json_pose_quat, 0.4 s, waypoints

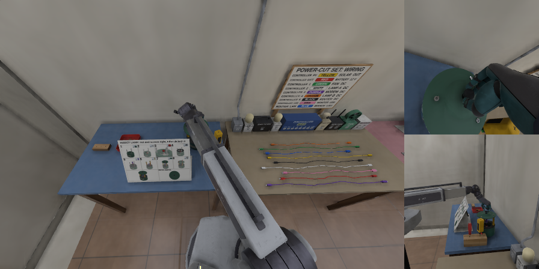R 649 413 230, 0 -1 -100, 98 -19 0, 17, tips 16 30 122, 24 63 123, 4 61 122, -8 29 65, -17 31 57. Base. Camera 29 192 893, 62 17 -77, 27 -96 0
{"arm": {"position": [0.649, 0.413, 0.230], "rotation": [0.003, 0.770, 0.638, -0.002], "gripper": 0.017, "thumb": [0.016, 0.030, 0.122], "index": [0.024, 0.063, 0.123], "middle": [0.004, 0.061, 0.122], "ring": [-0.008, 0.029, 0.065], "little": [-0.017, 0.031, 0.057]}, "base": [0.000, 0.000, 0.000]}

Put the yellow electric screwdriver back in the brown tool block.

{"arm": {"position": [0.650, 0.422, 0.232], "rotation": [0.003, 0.698, 0.716, -0.001], "gripper": 0.003, "thumb": [0.018, 0.063, 0.106], "index": [0.020, 0.042, 0.116], "middle": [0.005, 0.046, 0.114], "ring": [-0.008, 0.029, 0.064], "little": [-0.016, 0.031, 0.058]}}
